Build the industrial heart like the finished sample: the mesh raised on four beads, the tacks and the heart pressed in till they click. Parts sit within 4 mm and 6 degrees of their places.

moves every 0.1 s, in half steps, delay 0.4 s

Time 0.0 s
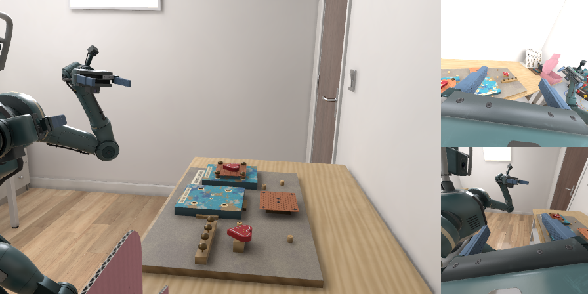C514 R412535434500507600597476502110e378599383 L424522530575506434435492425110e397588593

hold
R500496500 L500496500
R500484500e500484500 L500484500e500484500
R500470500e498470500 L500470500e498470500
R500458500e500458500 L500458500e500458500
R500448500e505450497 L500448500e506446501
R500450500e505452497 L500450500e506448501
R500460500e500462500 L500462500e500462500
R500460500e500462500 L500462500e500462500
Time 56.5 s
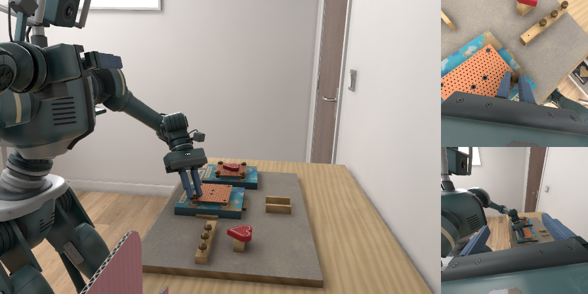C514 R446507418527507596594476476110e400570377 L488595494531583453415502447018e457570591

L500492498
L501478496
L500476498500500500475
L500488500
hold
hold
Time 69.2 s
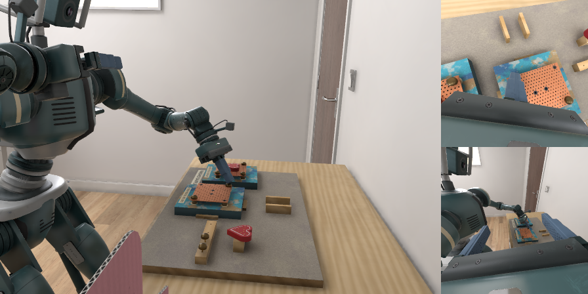C514 R446507418527507596594476476110e400570378 L513591520549580466442501419000e451563603

L476500397500514500500
L476500397500514500500
L476500397500516502500
L474500397498516501500
L475500399498514500500
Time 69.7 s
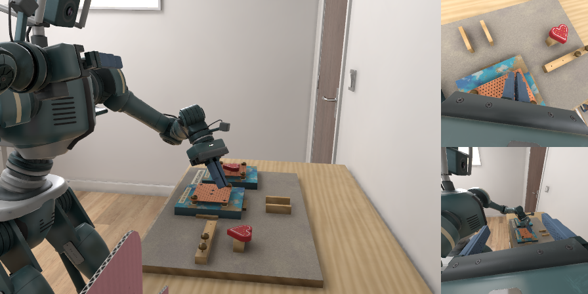C514 R446507418527507596594476476110e400570377 L507588495544581460431501427009e462570584

L476500404500514500500
L477500410500514500500
L482500430500510500500
L488498450498506500500
L493500469498504500500
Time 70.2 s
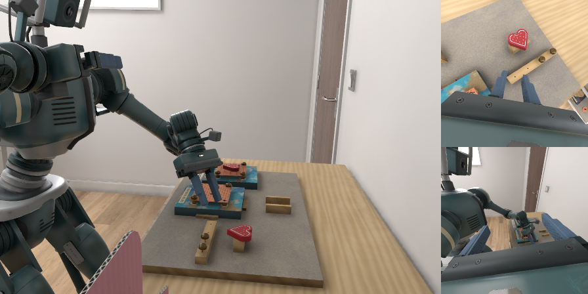C514 R446507418527507596594476476110e400570377 L500588467537581455422501437031e469573560

L498500485
hold
hold
hold
hold
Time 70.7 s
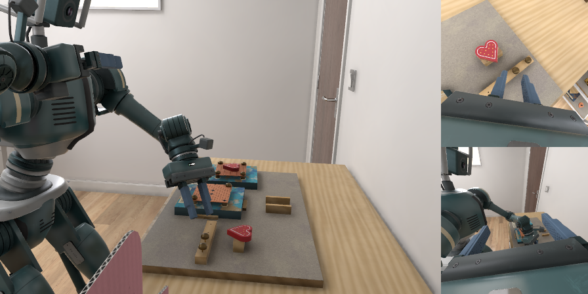C514 R446507418527507596594476476110e400570377 L495588449533581452417501444031e471572546

hold
L504512493
L508526485
L511532482
L513532482
L513528482
L510522486
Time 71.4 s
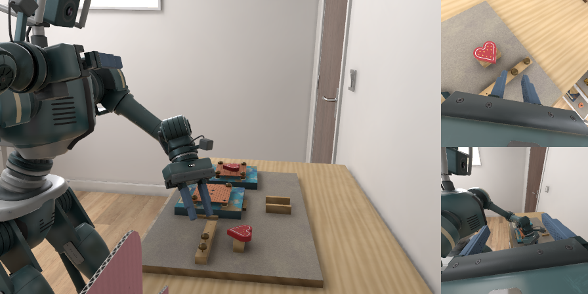C514 R446507418527507596594476476110e400570377 L495589448533581451417501444031e471572545

L504512493
hold
hold
L500500500500500500479
hold
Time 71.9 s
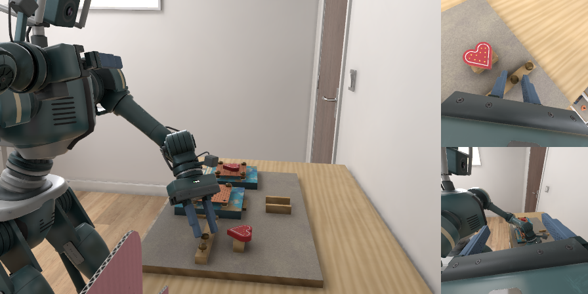C514 R446507418527507596594476476110e400570377 L499597443533581452417501445031e469574542

hold
hold
hold
hold
hold
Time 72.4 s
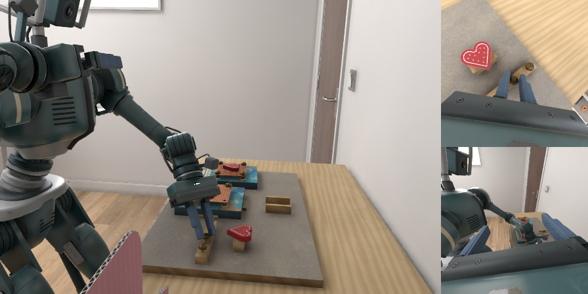C514 R446507418527507596594476476110e400570377 L499598443533581452417501445019e469574541

hold
L500476500
L499452504
L498434516500498500500
L500432535500496500500
L496456567501494502500e506498545
L492482593501494502500
L489498604500494500500
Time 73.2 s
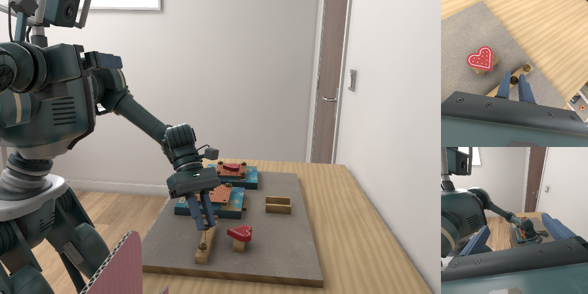C514 R446507418527507596594476476110e400570377 L498591444533581451417501444018e470572541

L491502605500494500500
L491504603502494500500
L491502603502494500500
L491502605501494502500
L491502605501494502500
